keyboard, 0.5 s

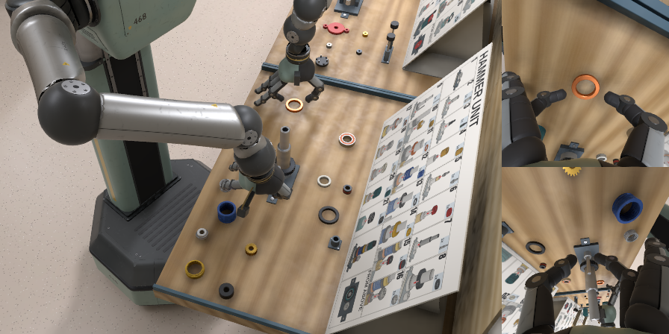R 29 1046 771, 11 93 35, -92 -3 38, 26, tips 0 -22 145, 23 91 139, 0 21 147, -23 90 138. L 111 1120 1126, 0 100 -1, 100 0 -4, 55, tips 0 37 134, 23 -98 133, 0 -35 135, -23 -98 133. Camera 1945, 0 78 62, 100 0 0

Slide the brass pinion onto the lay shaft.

R> a30 f52 s83 i10 q9 l4 z9 index 0 7 -7 ring 0 7 -7
